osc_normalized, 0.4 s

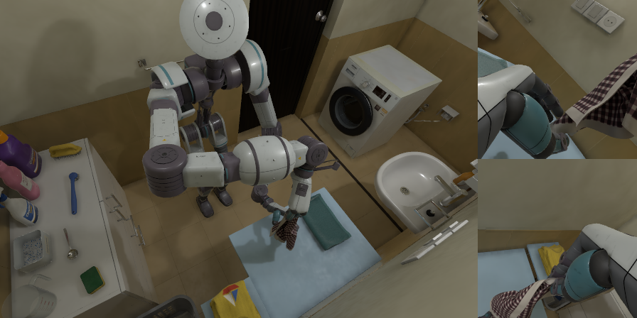R 698 -45 1223, 0 -2 -100, 64 -77 1, 0, tips 20 52 153, 31 63 155, 6 63 154. L 708 5 905, 83 -54 -12, -55 -82 -14, 30, tips 21 -33 153, 30 -83 155, 6 -83 155. Base. Camera 851 -450 2055, -45 36 -82, 55 83 6

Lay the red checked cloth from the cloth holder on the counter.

[0.000, 0.000, 0.000, 0.000, 0.000, 0.000, 1.00, 0.000, 0.000, 0.000, 0.000, 0.000, 0.000, 0.000, 0.000, 0.000, 0.004, 0.001, 0.000, 0.000, 0.000, 0.000, 0.54, 0.000, -0.012, 0.000, 0.001, 0.023, 0.002, 0.000, 0.020, -0.001, 0.000, 0.000, 0.000]
